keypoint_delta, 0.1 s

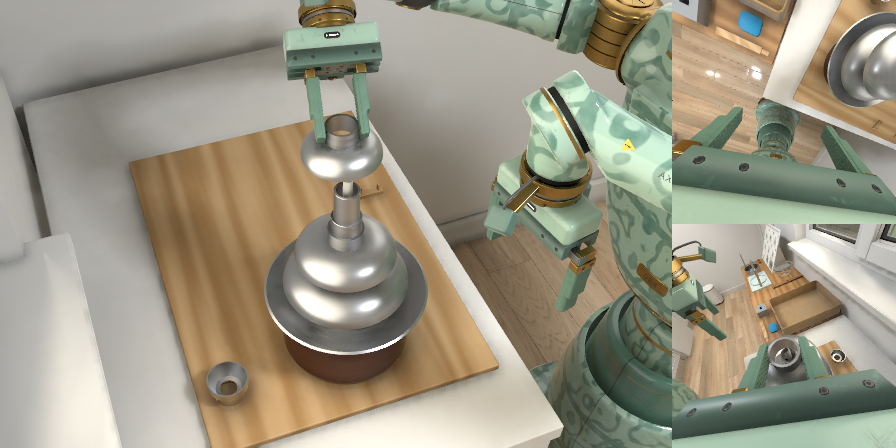R 10 660 759, 12 53 -84, -99 1 -14, 40. L 220 731 614, 0 100 0, -52 0 86, 110. Base. Camera 1045, 0 74 68, 100 0 0

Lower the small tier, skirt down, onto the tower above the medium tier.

R506525473488500498513499501 L500500500500500500500500500
